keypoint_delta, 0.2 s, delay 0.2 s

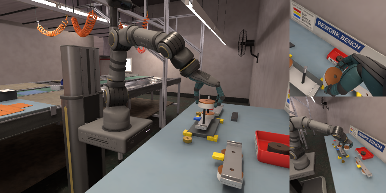R 207 126 568, 14 95 27, 89 0 -46, 43, tips 13 6 105, 18 62 105, 3 62 106. Base. Camera 258, 0 19 98, 100 0 0

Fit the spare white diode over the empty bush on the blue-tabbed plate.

R520483569513501494487501508t501520498i499488498m501492498
